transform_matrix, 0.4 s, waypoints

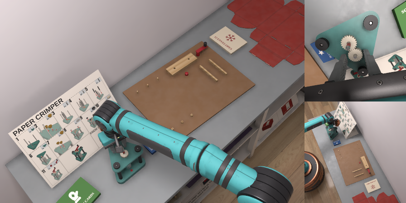R 549 348 146, 0 0 -100, -19 98 0, 37. Camera -152 376 1403, 55 -14 -82, -34 -94 -7
matrix: -0.982 -0.190 0.000 0.549 -0.190 0.982 -0.003 0.348 0.001 -0.003 -1.000 0.146; gripper: 0.037

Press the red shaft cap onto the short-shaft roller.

matrix: -0.982 -0.190 0.000 0.584 -0.190 0.982 -0.003 0.301 0.001 -0.003 -1.000 0.212; gripper: 0.032
